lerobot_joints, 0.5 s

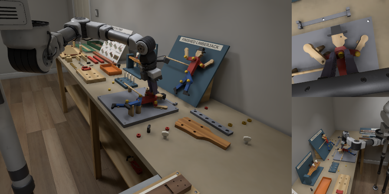R joints -46 100 92 121 97 78 111, 700 -110 84, 26 -3 -97, -13 -99 0, 20. Torso joints 636. Base. Camera 122 -712 440, 60 68 -43, 77 -64 5
{"j1.pos": -46.3, "j2.pos": 99.8, "j3.pos": 91.9, "j4.pos": 121.0, "j5.pos": 96.6, "j6.pos": 77.7, "j7.pos": 111.0, "grip.pos": 19, "t1.pos": 635.9, "forward.pos": 0.0, "left.pos": 0.0, "turn_left.pos": 0.0}

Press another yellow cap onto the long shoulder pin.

{"j1.pos": -41.3, "j2.pos": 99.8, "j3.pos": 90.8, "j4.pos": 109.2, "j5.pos": 81.3, "j6.pos": 86.0, "j7.pos": 119.6, "grip.pos": 0, "t1.pos": 635.9, "forward.pos": 0.1, "left.pos": -0.1, "turn_left.pos": 0.0}
